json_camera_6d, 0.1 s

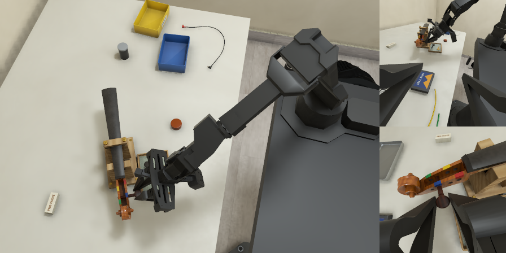R -128 169 896, -62 48 62, -19 -86 48, 20. L -7 380 688, -9 -63 77, 99 2 13, 66. Camera 949, 3 -48 -88
{"right": {"position": [-0.128, 0.169, 0.896], "rotation": [-0.762, -0.181, -0.622, -0.188, -0.857, 0.480], "gripper": 0.020}, "left": {"position": [-0.007, 0.380, 0.688], "rotation": [0.103, -0.776, -0.623, 0.991, 0.023, 0.134], "gripper": 0.066}}

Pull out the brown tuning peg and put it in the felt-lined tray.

{"right": {"position": [-0.128, 0.169, 0.896], "rotation": [-0.756, -0.145, -0.638, -0.188, -0.886, 0.424], "gripper": 0.010}, "left": {"position": [-0.008, 0.380, 0.688], "rotation": [0.103, -0.775, -0.624, 0.991, 0.022, 0.135], "gripper": 0.066}}
